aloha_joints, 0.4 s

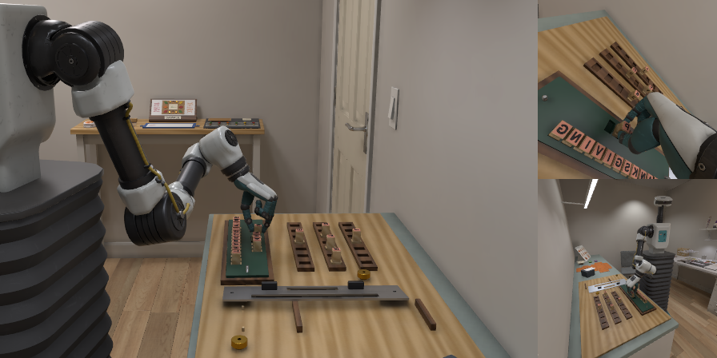R joints 9 14 98 -20 -102 67, 394 -402 63, -13 4 -99, 24 -97 -7, 6, tips 16 31 124, 16 59 125, 6 45 62, -10 43 56, -22 42 51. Torso joints 448. Base. Camera -928 -672 546, 95 18 -26, 18 -98 1
[0.152, 0.243, 1.702, -0.353, -1.781, 1.165, 0.06, 0.016, 0.031, 0.124, 0.016, 0.059, 0.125, 0.006, 0.045, 0.062, -0.010, 0.043, 0.056, -0.022, 0.042, 0.051, 0.448, 0.000, 0.000, 0.000]

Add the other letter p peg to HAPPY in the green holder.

[0.043, 0.225, 1.773, -0.413, -1.648, 1.268, 0.00, 0.017, 0.043, 0.120, 0.018, 0.048, 0.121, 0.006, 0.045, 0.063, -0.010, 0.042, 0.056, -0.021, 0.042, 0.051, 0.448, 0.000, 0.000, 0.000]
